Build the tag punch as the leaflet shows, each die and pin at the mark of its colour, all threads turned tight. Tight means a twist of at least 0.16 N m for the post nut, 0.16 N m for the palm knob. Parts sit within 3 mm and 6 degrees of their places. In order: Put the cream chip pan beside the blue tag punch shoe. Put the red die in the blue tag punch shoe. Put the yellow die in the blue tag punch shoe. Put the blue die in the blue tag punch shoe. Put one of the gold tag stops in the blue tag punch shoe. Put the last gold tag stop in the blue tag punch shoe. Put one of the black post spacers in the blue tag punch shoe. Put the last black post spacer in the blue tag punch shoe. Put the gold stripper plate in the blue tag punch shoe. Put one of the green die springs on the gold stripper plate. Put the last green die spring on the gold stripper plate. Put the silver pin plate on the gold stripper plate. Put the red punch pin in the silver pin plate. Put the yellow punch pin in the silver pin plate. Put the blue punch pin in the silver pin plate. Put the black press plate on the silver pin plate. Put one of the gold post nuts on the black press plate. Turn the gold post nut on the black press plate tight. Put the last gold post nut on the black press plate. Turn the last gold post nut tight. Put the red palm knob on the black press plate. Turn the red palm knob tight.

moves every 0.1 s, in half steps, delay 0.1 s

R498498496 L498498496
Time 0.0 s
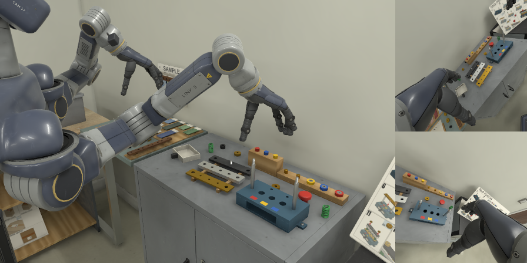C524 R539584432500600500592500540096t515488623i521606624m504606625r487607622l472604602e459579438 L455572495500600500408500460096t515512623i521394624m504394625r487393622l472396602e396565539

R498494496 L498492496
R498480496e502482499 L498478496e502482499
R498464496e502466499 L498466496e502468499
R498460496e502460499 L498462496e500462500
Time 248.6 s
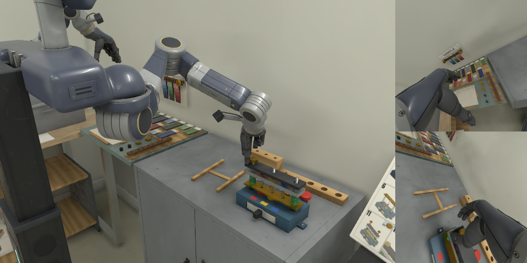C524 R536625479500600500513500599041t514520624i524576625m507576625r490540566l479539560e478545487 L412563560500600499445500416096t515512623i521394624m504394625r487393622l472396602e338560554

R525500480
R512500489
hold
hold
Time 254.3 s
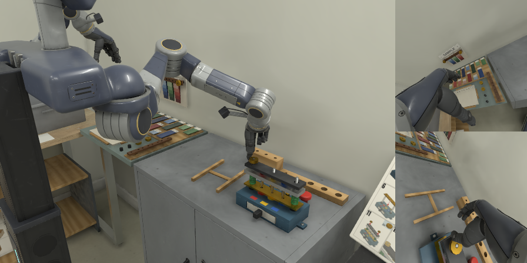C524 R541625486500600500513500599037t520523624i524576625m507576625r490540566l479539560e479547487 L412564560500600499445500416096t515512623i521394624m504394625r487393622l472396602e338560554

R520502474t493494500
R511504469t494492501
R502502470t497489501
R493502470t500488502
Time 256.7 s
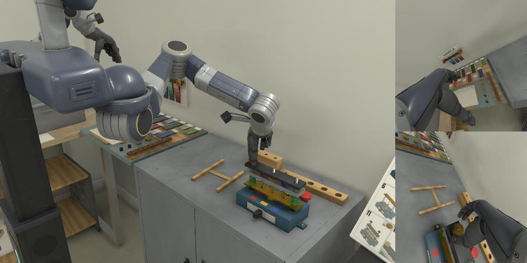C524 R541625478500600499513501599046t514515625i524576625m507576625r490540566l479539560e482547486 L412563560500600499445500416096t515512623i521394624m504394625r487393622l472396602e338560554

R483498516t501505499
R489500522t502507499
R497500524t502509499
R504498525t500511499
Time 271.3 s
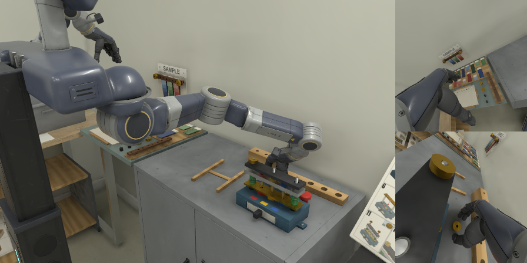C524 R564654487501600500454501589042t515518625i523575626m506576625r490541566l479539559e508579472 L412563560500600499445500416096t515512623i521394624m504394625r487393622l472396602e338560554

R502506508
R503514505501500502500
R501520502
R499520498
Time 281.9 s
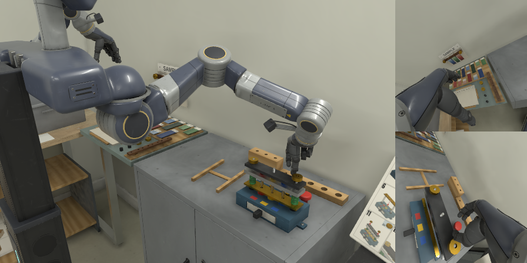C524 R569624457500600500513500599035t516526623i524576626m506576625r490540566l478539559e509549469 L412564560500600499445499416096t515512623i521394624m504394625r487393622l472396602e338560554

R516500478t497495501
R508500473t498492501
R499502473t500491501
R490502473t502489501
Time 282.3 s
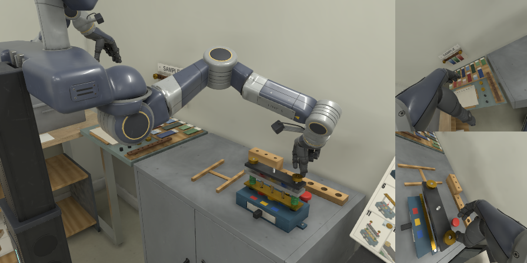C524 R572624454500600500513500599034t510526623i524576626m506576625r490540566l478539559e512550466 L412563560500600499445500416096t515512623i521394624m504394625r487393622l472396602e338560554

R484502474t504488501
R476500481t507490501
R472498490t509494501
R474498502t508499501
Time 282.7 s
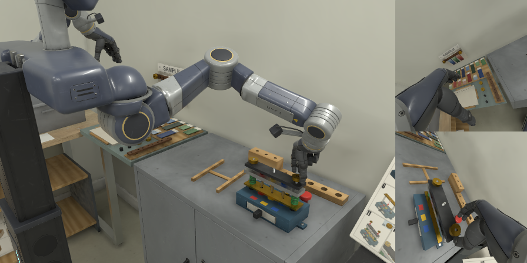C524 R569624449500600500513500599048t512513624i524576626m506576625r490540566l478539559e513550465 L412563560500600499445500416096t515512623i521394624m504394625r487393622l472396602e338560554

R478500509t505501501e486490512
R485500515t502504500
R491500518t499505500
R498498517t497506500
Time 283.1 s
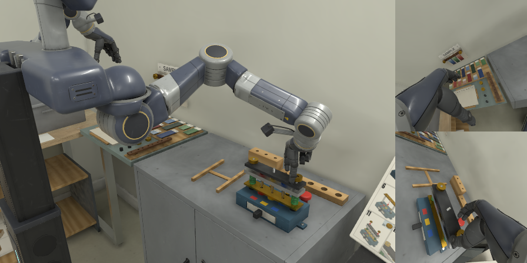C524 R565624452500600500513500599048t519513625i524576626m506576625r490540566l478539559e510548468 L412563560500600499445500416096t515512623i521394624m504394625r487393622l472396602e338560554

R505498518t496506500
R513498516t495506499
R518500513t494507499
R525500505t492506499
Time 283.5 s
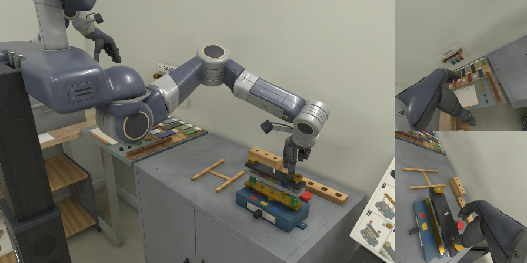C524 R565624456499600500513500599045t520516625i524576626m506576625r490540566l478539559e509548469 L412563560500600499445500416096t515512623i521394624m504394625r487393622l472396602e338560554

R528500494t491503499
R525502482t491499499
R518504475t493495500
R509502470t497493501
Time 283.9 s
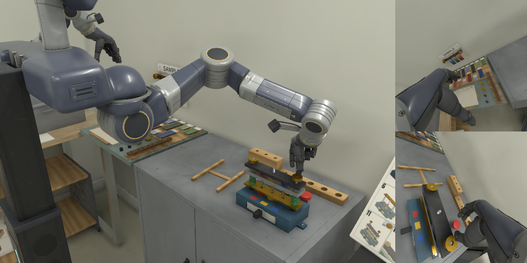C524 R571624456500600500513500599035t511526623i524576626m506576625r490540566l478539559e511550467 L412564560500600499445499416096t515512623i521394624m504394625r487393622l472396602e338560554

R500500470t500491501
R490500473t503490501e508494489
R483502477t505490501
R479500482t507492501
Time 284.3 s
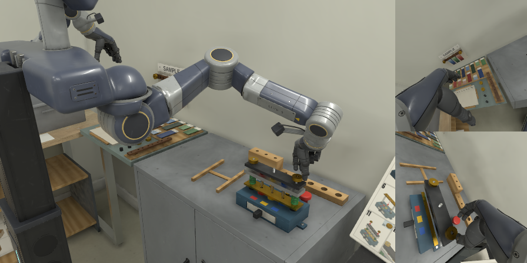C524 R571624451500600500513500599041t507520623i524576626m506576625r490540566l478539559e513550465 L412563560500600499445500416096t515512623i521394624m504394625r487393622l472396602e338560554

R476500488t509495501
R482500496t509499501
Rt506502501
Rt504504501
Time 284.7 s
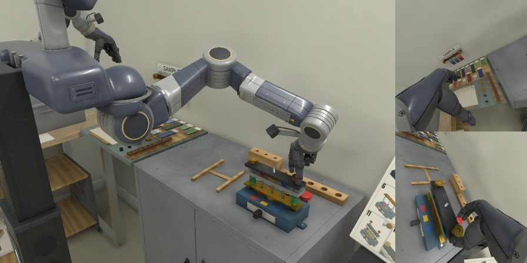C524 R568624449500600500513500599049t516512624i524576626m506576625r490540566l478539559e512549466 L412563560500600499445500416096t515512623i521394624m504394625r487393622l472396602e338560554

R499500498t503505500
R497500499t501507500
R490500503t500507499
R482498509t500508499
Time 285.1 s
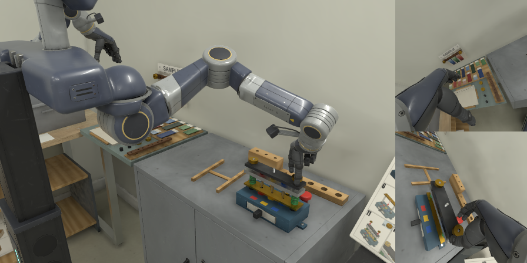C524 R568624449500600500513500599048t518513625i524576626m506576625r490540566l478539559e512549466 L412563560500600499445500416096t515512623i521394624m504394625r487393622l472396602e338560554

R483498516t499508499
R490498519t498507499
R498498522t497508499
R505500522t497508499
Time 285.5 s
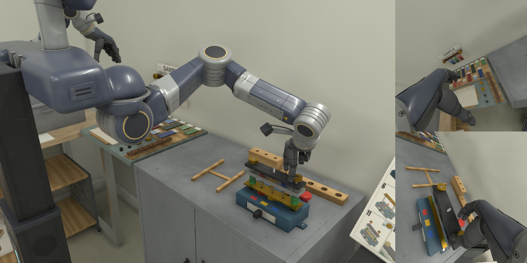C524 R565624452500600500513500599045t518516625i524576626m506576625r490540566l478539559e510549468 L412563560500600499445500416096t515512623i521394624m504394625r487393622l472396602e338560554

R514500518t496508499
R520498512t495505500
R524500503t494502500e510498488
R523502492t494498500e516500483
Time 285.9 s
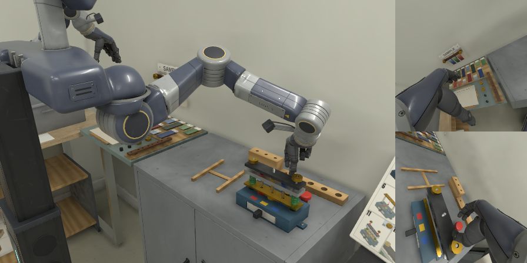C524 R567624457500600500513500599036t516525624i524576626m506576625r490540566l478539559e509549469 L412564560500600499445499416096t515512623i521394624m504394625r487393622l472396602e338560554

R518500483t496496500
R516500478t496493501
R508502473t497490501
R502502470t499488501
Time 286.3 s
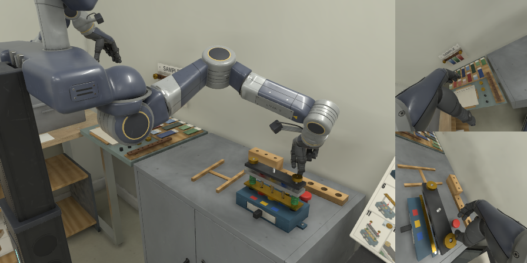C524 R572624455500600500513500599033t512528623i524576626m506576625r490540566l478539559e512550466 L412563560500600499445500416096t515512623i521394624m504394625r487393622l472396602e338560554

R493502470t501486502
R484502474t504485502
R476500481t506489501
R473498492t508494501
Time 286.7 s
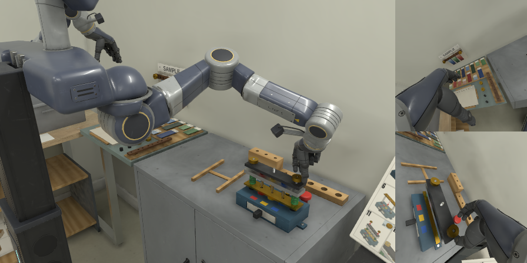C524 R571625450500600500513500599047t510514625i524576626m506576625r490540566l478539559e513550465 L413563560500600499445500416096t515512623i521394624m504394625r487393622l472396602e338560554

R476498501t505499500
R480500509t503502500
R484500513t500506500
R491500516t499507500
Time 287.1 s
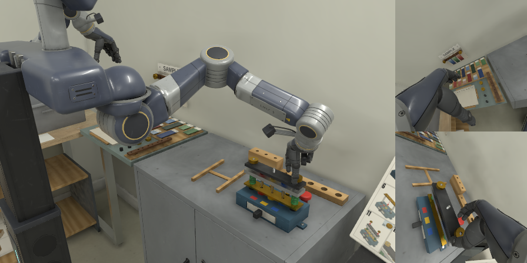C524 R566624450500600500513500599050t516511625i524576626m506576625r490540566l478539559e511549467 L412563560500600499445500416096t515512623i521394624m504394625r487393622l472396602e338560554

R499500519t498508500e492494506
R502500521t498508499
R495498521t497509499
R487498514t496509499
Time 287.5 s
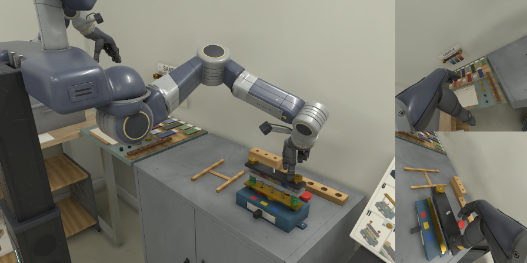C524 R564625455500600500513500599045t518516625i524576626m506576625r490540566l478539559e508548469 L412563560500600499445500416096t515512623i521394624m504394625r487393622l472396602e338560554

R486500491t497504499
R488500468t500499500
R497498456t500496501
R510498459t501496501
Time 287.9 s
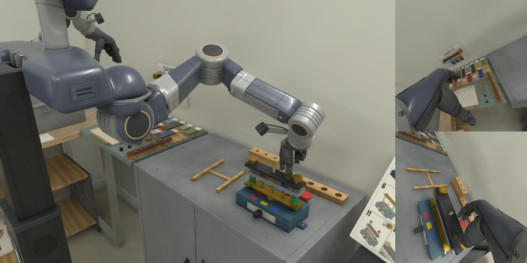C524 R562625453500600500513500599039t514521624i524576626m506576625r490540566l478539559e507548470 L412564560500600499445499416096t515512623i521394624m504394625r487393622l472396602e338560554

R522500466e526504473
R530500475e527504470
R520500487
hold
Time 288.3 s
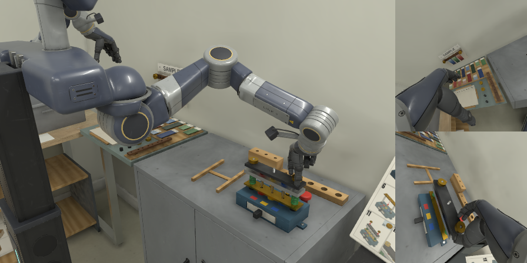C524 R567625446500600500513500599042t515518625i524576626m506576625r490540566l478539559e513549465 L412563560500600499445500416096t515512623i521394624m504394625r487393622l472396602e338560554

hold
R496498497
hold
hold
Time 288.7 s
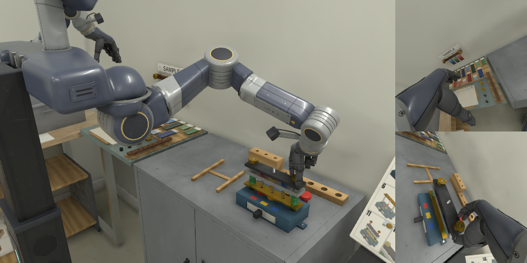C524 R567625446500600500513500599042t515518625i524576626m506576625r490540566l478539559e513549464 L412563560500600499445500416096t515512623i521394624m504394625r487393622l472396602e338560554

hold
R501500511
R501500524
R493500522
R485498515
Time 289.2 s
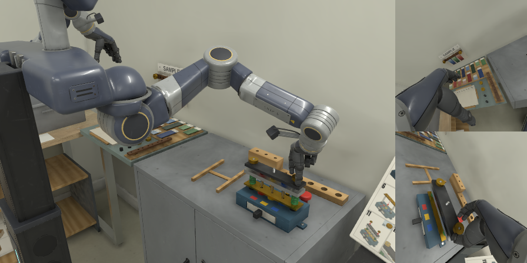C524 R568625449500600500513500599044t515516625i524576626m506576625r490540566l478539559e512549465 L412563560500600499445500416096t515512623i521394624m504394625r487393622l472396602e338560554

R483498516t501505499
R489498522t502507499
R497498524502500499500t501509499
R504498525t500510499
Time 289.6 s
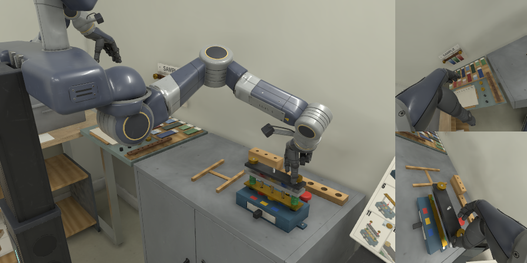C524 R565625452500600499513501599049t515512625i524576626m506576625r490540566l478539559e510549468 L412563560500600499445500416096t515512623i521394624m504394625r487393622l472396602e338560554

R511498521t498511499
R519500515t495511499
R525500505t494507499e511502490
R526502493t493502499e513502486
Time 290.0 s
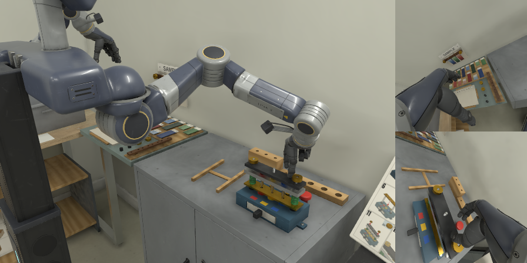C524 R566624457500600500513500599038t520522624i524576626m506576625r490540566l478539559e509549469 L412563560500600499445500416096t515512623i521394624m504394625r487393622l472396602e338560554

R523502483t495498500e515506485
R516500478t496495501e517508484
R508500473t496491501e511504487
R500502470t498489502e511502487
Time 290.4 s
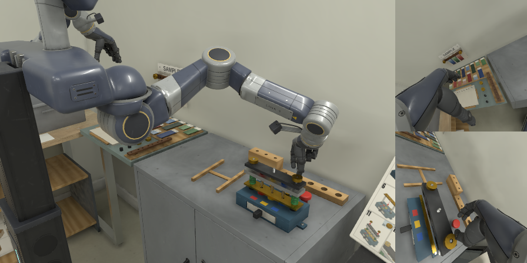C524 R572624456500600500513500599032t514529623i524576626m506576625r490540566l478539559e512550466 L412563560500600499445499416096t515512623i521394624m504394625r487393622l472396602e338560554

R492502472t500487502e507500492
R484502474t503486502e503498496
R478500480t506489501
R475498491t508493501
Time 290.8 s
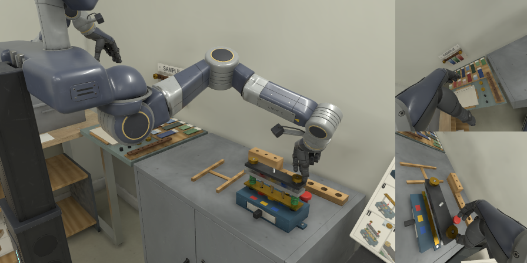C524 R571625450500600500513500599042t508519624i524576626m506576625r490540566l478539559e513550464 L412563560500600499445499416096t515512623i521394624m504394625r487393622l472396602e338560554

R476498501t506498500
R478500509t505501500
R485500515t501505500
R491500518t499507500
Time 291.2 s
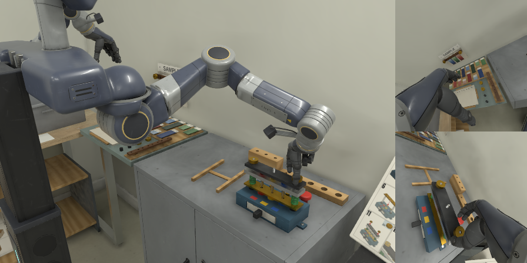C524 R567625450500600500513500599049t516512625i524576626m506576625r490540566l478539559e511549467 L412563560500600499445500416096t515512623i521394624m504394625r487393622l472396602e338560554

R498500517t498508500
R505498518t497508500
R512498519t496509499
R520500517t494509499
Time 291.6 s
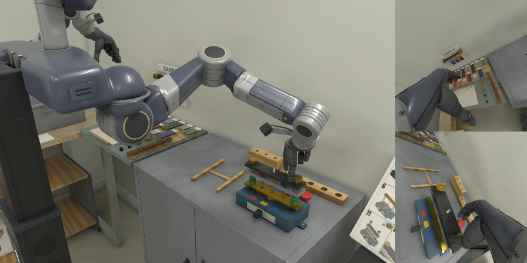C524 R565625454500600500513500599047t519514625i524576626m506576625r490540566l478539559e509549469 L412563560500600499445500416096t515512623i521394624m504394625r487393622l472396602e338560554

R526500507
R528500494t491503499e516500483
R525502482t492498500
R518502475t493495500
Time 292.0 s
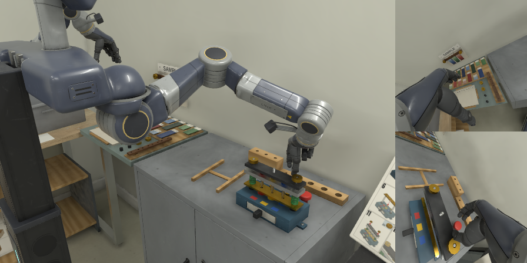C524 R568625457500600500513500599036t518525624i524576626m506576625r490540566l478539559e510549468 L412564560500600499445499416096t515512623i521394624m504394625r487393622l472396602e338560554

R508500473t497493500
R498500471t500491501
R490500473t502491501
R484500479t504493501
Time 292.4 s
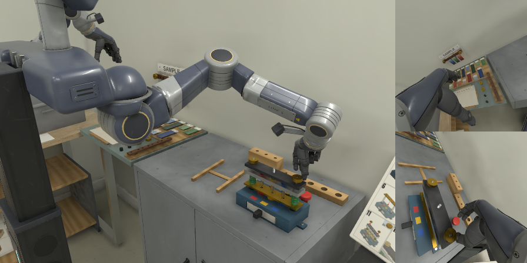C524 R572625453500600500513500599038t509523623i524576626m506576625r490540566l478539559e513550465 L412563560500600499445500416096t515512623i521394624m504394625r487393622l472396602e338560554

R478500484t506494501
R476500492t508496501
R476498501t509499501
R478498509t506502500
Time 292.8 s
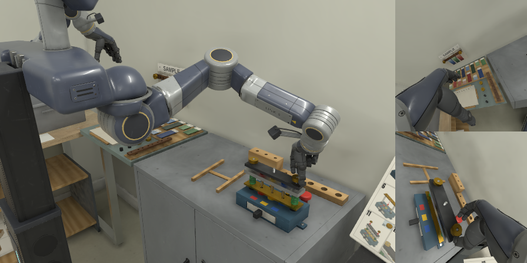C524 R569625449500600500513500599047t510514624i524576626m506576625r490540566l478539559e513550465 L412563560500600499445500416096t515512623i521394624m504394625r487393622l472396602e338560554

R483500516t505504500
R491500518t502505500e488494511
R499498519t500506500e490492507
R505498518t498506500e494498506
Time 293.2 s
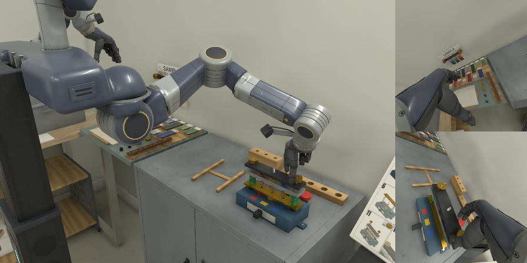C524 R565625452500600500513500599047t519514625i524576626m506576625r490540566l478539559e510549468 L412563560500600499445500416096t515512623i521394624m504394625r487393622l472396602e338560554

R513500516t496506500e497504504
R518500513t495506499e504504498
R522500504t493505499
R524502494t491502499
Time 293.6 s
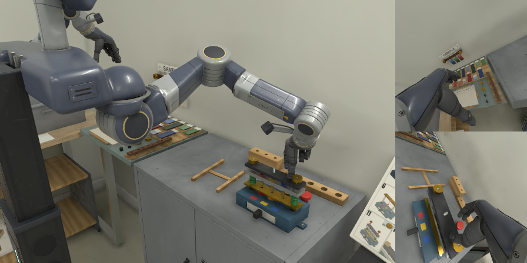C524 R567625457500600500513500599041t522520625i524576626m506576625r490540566l478539559e509549469 L412563560500600499445500416096t515512623i521394624m504394625r487393622l472396602e338560554

R518502491t491498500
Rt491495500
Rt494493501
Rt496491501
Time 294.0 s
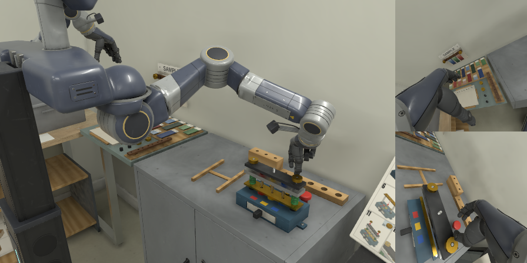C524 R570625457500600500513500599035t514526623i524576626m506576625r490540566l478539559e511550468 L412564560500600499445499416096t515512623i521394624m504394625r487393622l472396602e338560554

R502502490t498490501
R507502483t499489501
R510502477t500488501
R507502471t501487501
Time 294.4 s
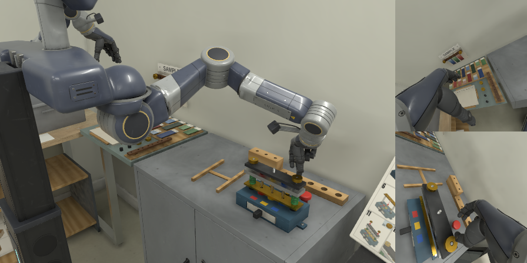C524 R571625457500600500513500599037t511524624i524576626m506576625r490540566l478539559e511550467 L412564560500600499445499416096t515512623i521394624m504394625r487393622l472396602e338560554

R501502468t503487501
R491502466t505488501
R483502473t506491501
R478500484t507496500
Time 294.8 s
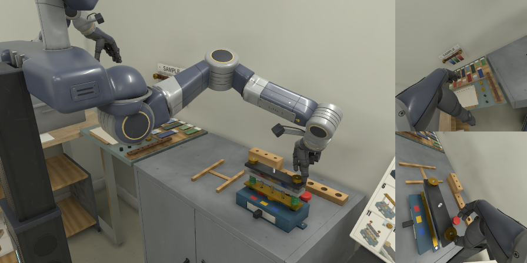C524 R572625452500600500513500599045t510516624i524576626m506576625r490540566l478539559e513551465 L412563560500600499445499416096t515512623i521394624m504394625r487393622l472396602e338560554

R478498493t503504500
R480500501t500508500e490490507
R480500506
R484500513t499507500
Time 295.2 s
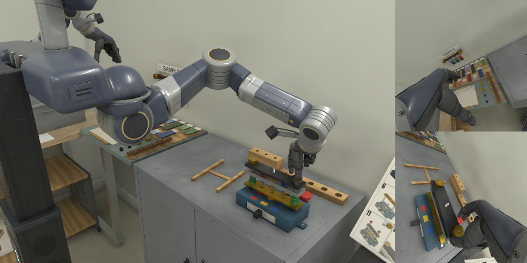C524 R568625450500600500513500599049t516511625i524576626m506576625r490540566l478539559e512549466 L412563560500600499445500416096t515512623i521394624m504394625r487393622l472396602e338560554

R490498519t500507500
R498498522t500509499
R505498522t499509499
R514500522t497510499
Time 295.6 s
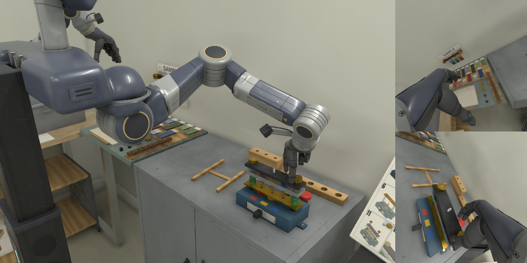C524 R565625453500600500513500599047t517514625i524576626m506576625r490540566l478539559e509549469 L412563560500600499445500416096t515512623i521394624m504394625r487393622l472396602e338560554

R522500516t495509499
R526500502t493505499
R527500490t493501499
R523502483t495496500
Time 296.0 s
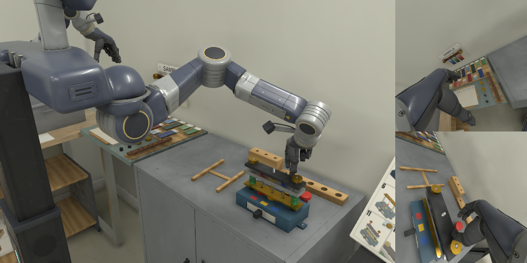C524 R567625457500600500513500599036t519525624i524576626m506576625r490540566l478539559e510550469 L412564560500600499445499416096t515512623i521394624m504394625r487393622l472396602e338560554

R516502478t496494500
R508500473t497490501e514500484
R501500472t500489501e510496485
R493502470t502488502
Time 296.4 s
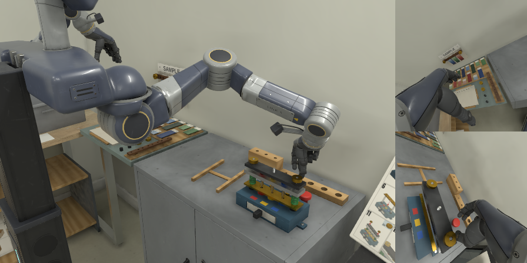C524 R572625455500600500513500599034t510527622i524576626m506576625r490540566l478539559e513550466 L412563560500600499445500416096t515512623i521394624m504394625r487393622l472396602e338560554

R484502474t505488502
R479502482t507490502
R475500491t509495501
R476498501t507499500
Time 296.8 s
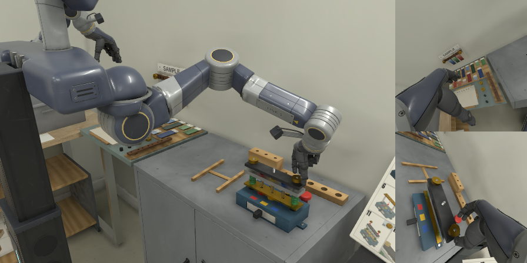C524 R570625450500600500513500599048t511513624i524576626m506576625r490540566l478539559e513550465 L412563560500600499445500416096t515512623i521394624m504394625r487393622l472396602e338560554

R480498509t504502500
R484500513t501504500
R491500516t499505500
R499500519t498507500
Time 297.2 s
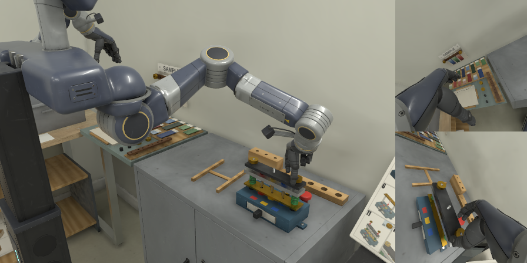C524 R565625451500600500513500599049t518512625i524576626m506576625r490540566l478539559e510549468 L412563560500600499445500416096t515512623i521394624m504394625r487393622l472396602e338560554

R506500520t497506500
R511500517t496507499e500498500
R517500516t494508499
R514498518t493507499
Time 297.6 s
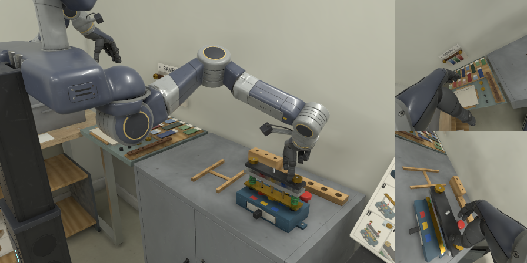C524 R565625456500600500513500599045t520515625i524576626m506576625r490540566l478539559e509549469 L412563560500600499445500416096t515512623i521394624m504394625r487393622l472396602e338560554

R503500514t491503499
R481502494t495500500
R467500472t500497501
R475498457t502496501e508494489
